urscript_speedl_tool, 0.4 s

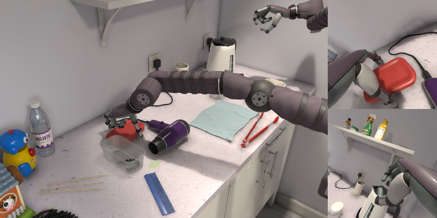R 436 372 1381, -68 73 -1, -69 -64 33, 8, tips 16 24 122, 16 60 123, 7 35 79, -9 32 70, -22 32 62. L -146 664 966, -2 99 13, 90 7 -44, 114, tips 17 24 137, 24 -110 141, 6 -110 140, -8 -32 70, -22 -32 63. Camera 689, 0 51 86, 100 0 0

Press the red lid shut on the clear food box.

speedl(in_tool([0.000, 0.000, 0.000, 0.00, 0.00, 0.00]), a=5) # right
rq_move(238) # right
set_thumb([0.000, 0.000, 0.000]) # right
set_index([0.000, 0.000, 0.000]) # right
set_middle([0.000, 0.000, 0.000]) # right
set_ring([0.000, 0.000, 0.000]) # right
set_little([0.000, 0.000, 0.000]) # right
speedl(in_tool([0.000, -0.002, 0.004, -0.01, 0.01, 0.00]), a=5) # left
rq_move(0) # left
set_thumb([0.000, 0.000, 0.000]) # left
set_index([0.000, 0.000, 0.000]) # left
set_middle([0.000, 0.000, 0.000]) # left
set_ring([0.000, 0.000, 0.000]) # left
set_little([0.000, 0.000, 0.000]) # left
